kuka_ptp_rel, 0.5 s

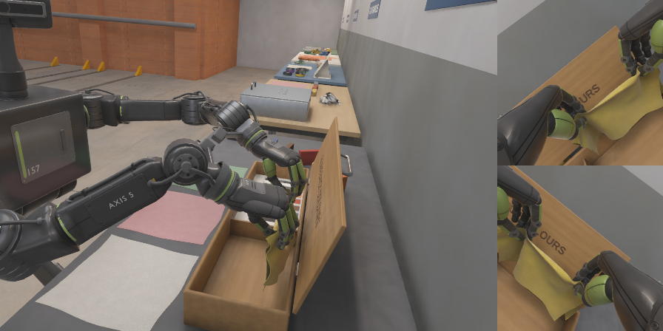R joints 78 18 -49 67 49 -63 19, 708 -72 997, 28 19 -94, 89 31 33, 0, tips 16 43 123, 22 55 126, 5 54 124, -13 50 122, -28 52 109. L joints 93 27 -81 77 51 -57 52, 694 84 997, 34 -12 -93, -93 13 -36, 0, tips 16 -45 122, 22 -58 126, 4 -55 124, -12 -52 122, -28 -54 109. Torso joints 311. Base. Camera 804 -595 1357, -27 88 -39, 94 32 7

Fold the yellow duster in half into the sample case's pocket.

R: PTP_REL {A1 -1.14, A2 -3.55, A3 -0.02, A4 -9.25, A5 -0.96, A6 8.79, A7 -4.66}
L: PTP_REL {A1 -3.37, A2 -2.75, A3 -0.29, A4 -7.62, A5 -4.19, A6 7.27, A7 -1.25}
L: GRIP(0.4)
